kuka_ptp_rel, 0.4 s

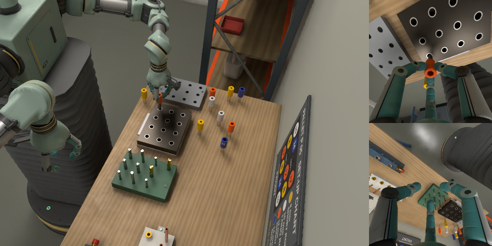R joints 102 80 -75 139 -118 133 103, 280 -353 280, 0 0 -100, 0 100 0, 45, tips 0 -31 146, 26 15 146, -26 15 146. L joints 74 25 -77 106 -145 124 -55, 462 78 127, 0 0 -100, 0 -100 0, 19, tips 0 18 146, 15 -9 147, -15 -9 147. Torso joints 405. Base. Camera 662 -761 1041, -7 62 -78, 98 17 5

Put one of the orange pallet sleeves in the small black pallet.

R: GRIP(44.8)
L: PTP_REL {A1 -0.72, A2 0.23, A3 -0.23, A4 -0.36, A5 -0.32, A6 -0.81, A7 -0.15}
L: GRIP(4.6)
